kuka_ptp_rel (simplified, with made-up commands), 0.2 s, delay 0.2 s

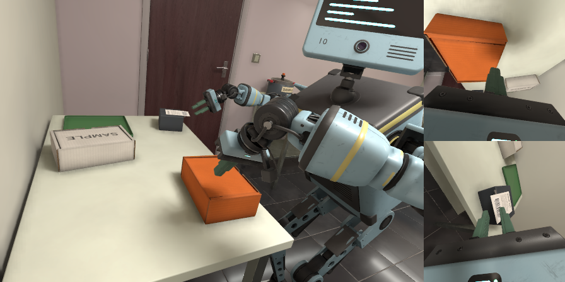R joints 148 120 -107 125 -97 40 -82, 441 -533 917, 87 10 -49, 50 -9 86, 24. L joints 134 37 -88 90 106 -67 -41, 605 96 958, 20 -50 -84, 97 -1 23, 0. Torso joints 299. Base. Camera 872 559 1253, -41 -83 -38, -91 38 16

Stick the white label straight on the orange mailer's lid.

R: PTP_REL {A1 1.59, A2 -1.36, A3 -1.02, A4 -1.29, A5 -0.18, A6 0.13, A7 0.10}
L: PTP_REL {A1 -0.03, A2 -0.03, A3 -0.01, A4 -0.07, A5 0.01, A6 0.00, A7 -0.05}
